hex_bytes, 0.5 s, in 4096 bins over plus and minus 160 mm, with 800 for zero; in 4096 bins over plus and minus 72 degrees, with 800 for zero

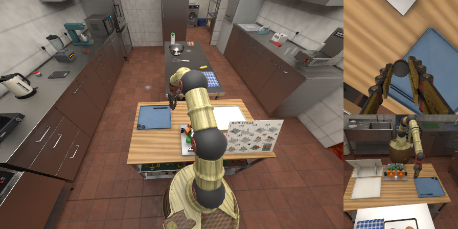R 19 783 723, 0 100 1, -72 0 -69, 30. Base. Camera 1792, 0 78 62, 100 0 0

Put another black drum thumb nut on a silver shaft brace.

DD26D27F67F08065B3FF7800800800
